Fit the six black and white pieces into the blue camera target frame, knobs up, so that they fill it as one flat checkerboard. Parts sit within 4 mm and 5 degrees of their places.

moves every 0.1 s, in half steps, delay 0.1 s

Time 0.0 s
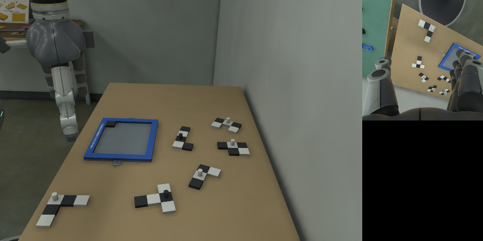C531 R444573382500600500467500594152t500408676i530590678m500590678r470590678e351479406

hold
Ri500503499r500503499
Ri500513494r500513494
Ri500520490r500520490
Ri500527483r500527483
Ri500521485r500521485
Ri500513490r500513490
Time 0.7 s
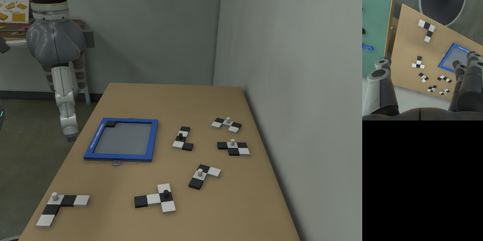C531 R444573382500600500467500594152t500407676i530618663m500590678r470618663e351479406

Ri500507494r500507494
hold
Rt500501500m500499500
R496508501t500509500m500491500
R491520502t500512500m500488500
R483538504500504500500t500511499m500489499
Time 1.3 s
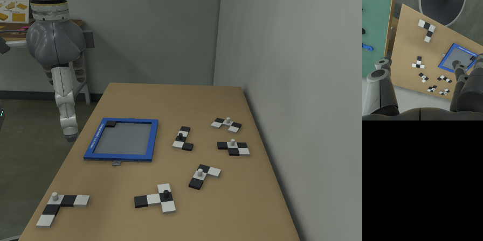C531 R443575382500600500467500594148t500413677i530625657m500584679r470625657e351479406

R474556509501510502500t500509499m500490499
R466574509500514503500t500507500m500489500
R462584510501518504500t500507500m500488500
R459588510501518504500t500507500m500488500
R459588510500518503500t500507500m500488500
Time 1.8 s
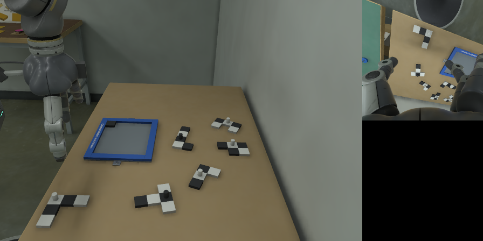C531 R434594385497600501479499598116t500426676i530625657m500565678r470625657e352479406

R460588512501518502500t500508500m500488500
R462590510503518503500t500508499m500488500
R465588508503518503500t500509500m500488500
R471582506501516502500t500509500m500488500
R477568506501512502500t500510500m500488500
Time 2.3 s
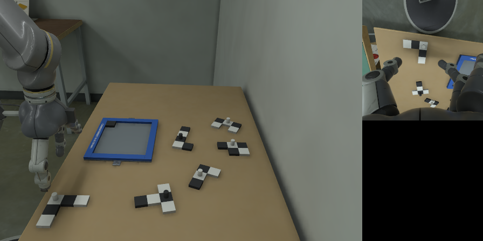C531 R424619387494600503496497600087t500437676i530625657m500547678r470625657e364480407

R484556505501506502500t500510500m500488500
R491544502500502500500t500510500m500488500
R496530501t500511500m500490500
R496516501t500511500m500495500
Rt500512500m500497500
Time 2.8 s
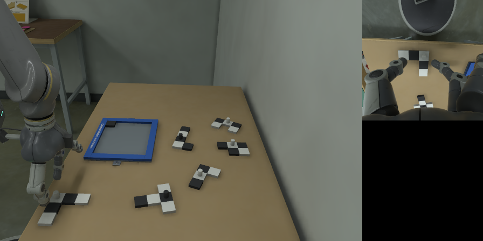C531 R421632388493600503501497600055t500452676i530625657m500530678r470625657e374482407

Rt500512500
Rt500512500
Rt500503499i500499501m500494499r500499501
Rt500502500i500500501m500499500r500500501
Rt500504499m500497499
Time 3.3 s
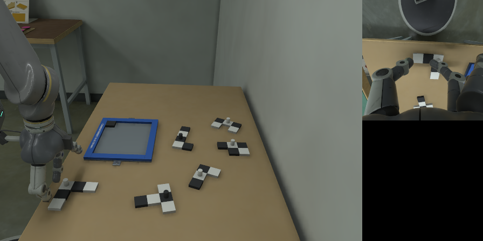C531 R421632388493600503501497600038t500465676i530625657m500526678r470625657e374482407

R503500510500496500500t500512497i500496503m500486495r500496503
R506500529500490500500t500501500i500499500m500499500r500499500
R508500545500484500500t500506499i500499500m500493498r500499500
R510500554500480500500t500499501m500509503
R510500546500482500500i500506494m500508502r500506494
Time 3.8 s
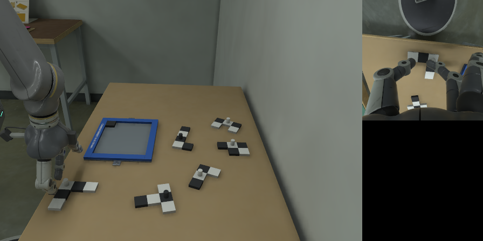C531 R422632395493600502492497600024t500471675i530618663m500519676r470618663e373482409

R507500533502488499500
R504498517502494499500
R502498506
R501500502
hold
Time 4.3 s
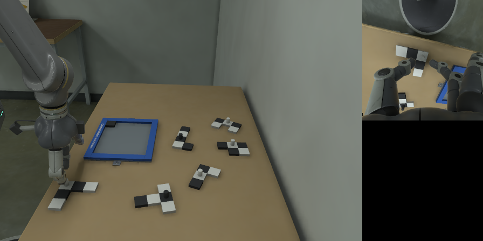C531 R423632402493600502484497599033t500471675i530619662m500527678r470619662e373482410

Rm500499500
R499506498t500504500m500495500
R499516498
R500524500m500495500
R501528502t500504500m500495500
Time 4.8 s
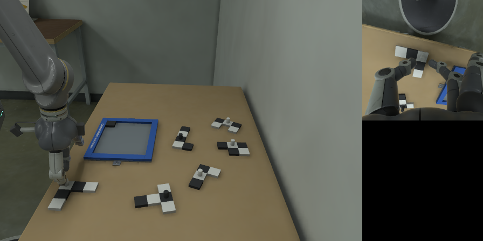C531 R423635402493600502484497599026t500474675i530619662m500523678r470619662e377483410

R498524501t500504500m500495500
R500518500m500495500
R500510500t500504500m500495500
Rm500495500
Rt500504501m500495500
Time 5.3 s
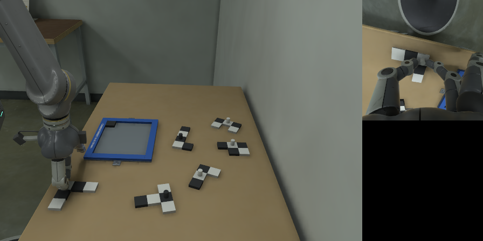C531 R423640402493600502484497599014t500479675i530619662m500516678r470619662e382484411

Rt500504501m500495500
Rt500503499i500505495m500494497r500505495
Rt500511495i500502498m500482491r500502498
Rt500518491i500499501m500471484r500499501
Rt500520490i500495504m500469483r500495504
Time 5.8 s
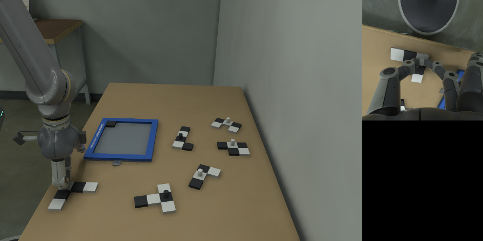C531 R423640402493600502484497599008t500481676i530618663m500513677r470618663e382484411

Rt500520491i500494504r500494504
Ri500494504r500494504
Ri500494504r500494504
R500492500i500492505r500492505
R500480500
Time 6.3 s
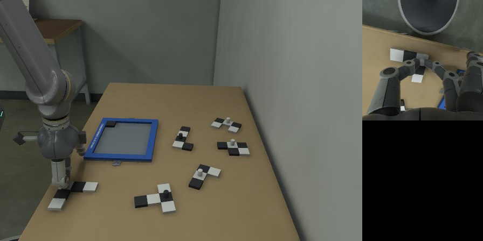C531 R423640402493600502484497599007t500482675i530609669m500513677r470609669e381484410

R502464509
R505446519i500496502r500496502
R510440541
R515444563
R520458579501500502500i500497501r500497501
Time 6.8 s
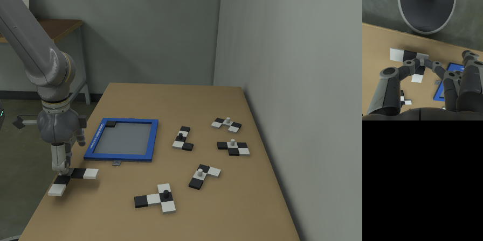C531 R424627408493600502484497599007t500482675i530601674m500513677r470601674e367480411

R524474589
R523488592i500497501m500469484r500497501
R523496592502500499500i500496502r500496502
R523502592
R523504592504500499500
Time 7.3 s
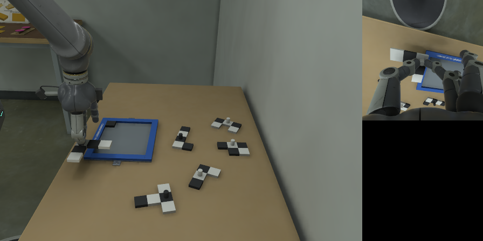C531 R430622433493600502484497599007t500482675i530596676m500512677r470596676e370481416

R522512588
R520520579
R518526566
R513534551
R508536535
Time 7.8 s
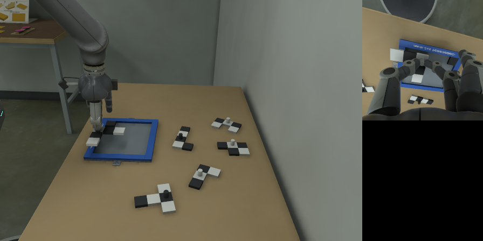C531 R435627455493600503484496599007t500482675i530595677m500512677r470595677e381485425

R506534521
R502528509
R501520502
R500512500
hold
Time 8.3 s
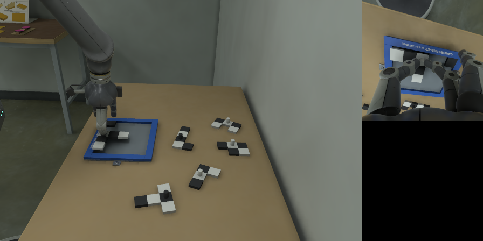C531 R437635459493600504484495599007t500482675i530595677m500512677r470595677e387488429

hold
hold
R500500497
R500502497502500499500
R499504498
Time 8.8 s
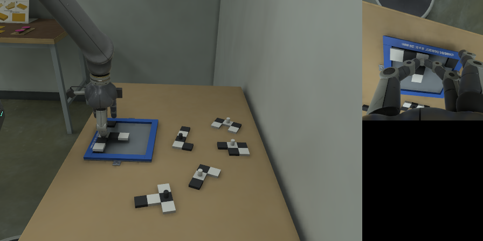C531 R437635459494600504484495599007t500482675i530595677m500512677r470595677e387488429

R500506500
R500508500
R500508500
R499508498
R499508498
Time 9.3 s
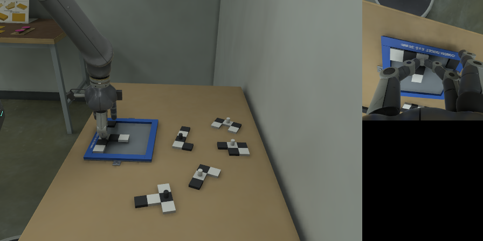C531 R436637459494600505484494599007t500482675i530595677m500512677r470595677e388489429

R497508500
R497506500
hold
R500500500
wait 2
Rt500510496m500484493
Rt500501500m500499500
Rt500498500m500501500
R500500500t500497500m500502500
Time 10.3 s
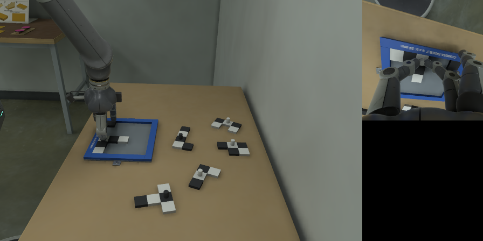C531 R436639459494600505484494599011t500481675i530595677m500514678r470595677e389489429

Rt500497500m500503500
R500498500t500492500i500509496m500510500r500509496
R502486499t500490500i500517491m500512500r500517491
R506470501t500494500i500517490r500517490
R521454506t500497500i500513491r500513491
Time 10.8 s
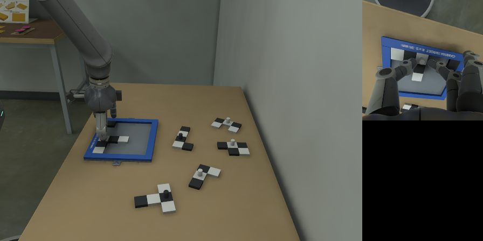C531 R436635459494600505484494599031t500471675i530609669m500526678r470609669e387488428

R540446511i500511492r500511492
R564454515499500498500i500511491r500511491
R583466523i500508493r500508493
R593478525500500497500e540524524
R596488525499500496500i500505496r500505496
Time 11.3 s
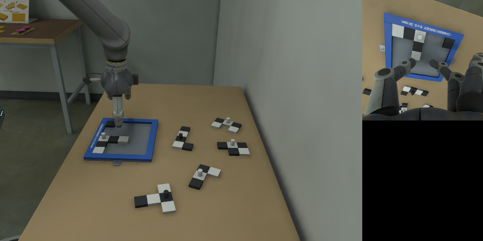C531 R455624464496600505484495599033t500471675i530621661m500527678r470621661e390490430

R594496527499500496500
R596500525501500494500i500503497r500503497
R597500527501500494500
R597500527501500494500
R594500527501500494500
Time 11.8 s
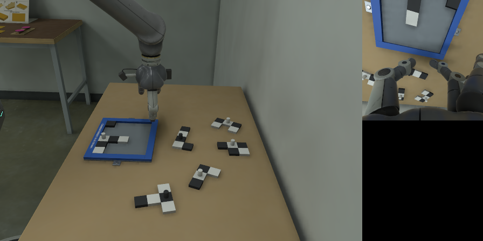C531 R482623472499600504484496599034t500471675i530624657m500527678r470624657e406501437

R596500525502500493500
R596500525502500493500
R597502527501500494500
R596502525501500494500
R593504525501500494500
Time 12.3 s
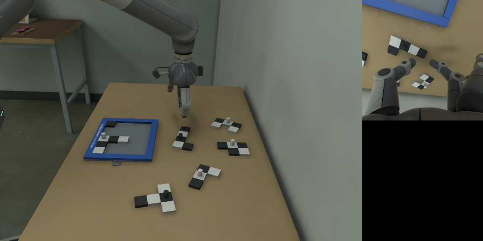C531 R509624480503600504483496599034t500471675i530625657m500528678r470625657e421519442

R586506523501500494500
R579512524501500494500
R566518518
R551522512502500496500
R532520507
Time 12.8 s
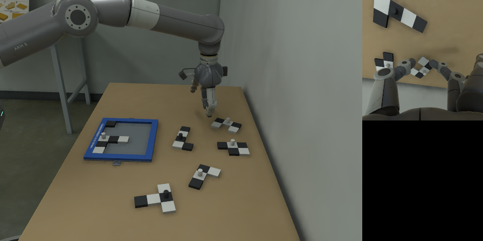C531 R529628486505600504483497599034t500471675i530625657m500528678r470625657e434545446

R517518505
R507510502
hold
hold
R500500500
